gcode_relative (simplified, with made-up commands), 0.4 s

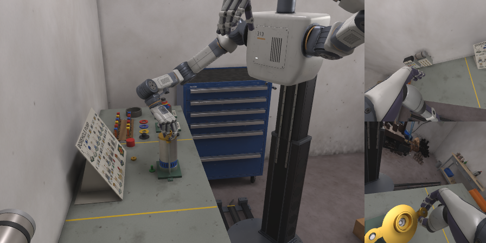R 488 -217 1008, 0 0 -100, -21 98 0, 21, tips 14 29 124, 24 65 125, 6 65 125, -10 40 64, -21 39 58. L 531 191 1496, 0 0 -100, -100 0 0, 96, tips 15 12 123, 21 -106 124, 4 -106 125, -13 -107 122, -28 -104 102. Base. Camera 1175 795 1589, -56 -74 -39, -80 61 -1

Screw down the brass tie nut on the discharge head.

T1 G91 G1 X-0.4 Y0.3 Z-0.9 A-0.3 B0.3 C-43.1 S5.2
T1 M100 (thumb) 0.0 0.5 1.1
T1 M100 (middle) 0.0 -1.8 -0.4
T1 M100 (ring) 0.1 -0.1 -2.4
T1 M100 (little) -0.3 0.1 -1.4
